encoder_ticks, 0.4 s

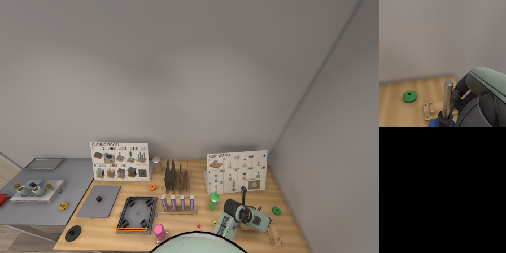R joints 27 -10 114 -35 -75 98, 425 -300 148, 47 -18 -86, -40 -91 -3, 13, tips 23 33 129, 24 76 131, 8 54 76, -14 52 67. Torso joints 751. Head 9 40. Camera 114 13 979, 76 12 -64, 16 -99 0
2358,1931,3347,1651,1190,3159,13,23,33,129,24,76,131,8,54,76,-14,52,67,751,2151,2503

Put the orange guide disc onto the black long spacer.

2359,1926,3367,1654,1179,3150,17,22,31,128,23,82,130,8,52,88,-13,49,78,751,2150,2503
